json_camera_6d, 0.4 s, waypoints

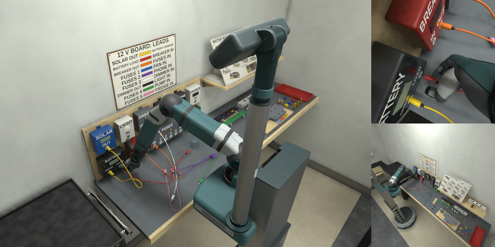R -343 257 1478, -81 54 24, 46 31 83, 2, tips 18 34 107, 18 57 107, 6 45 62. Base. Camera 1951, 0 -82 -57
{"arm": {"position": [-0.343, 0.257, 1.478], "rotation": [-0.374, -0.782, 0.498, 0.455, 0.313, 0.834], "gripper": 0.002, "thumb": [0.018, 0.034, 0.107], "index": [0.018, 0.057, 0.107], "middle": [0.006, 0.045, 0.062]}, "base": [0.000, 0.000, 0.000]}

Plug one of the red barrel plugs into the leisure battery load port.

{"arm": {"position": [-0.349, 0.256, 1.483], "rotation": [-0.413, -0.731, 0.544, 0.511, 0.308, 0.802], "gripper": 0.000, "thumb": [0.020, 0.040, 0.104], "index": [0.020, 0.050, 0.103], "middle": [0.006, 0.045, 0.062]}, "base": [0.000, 0.000, 0.000]}
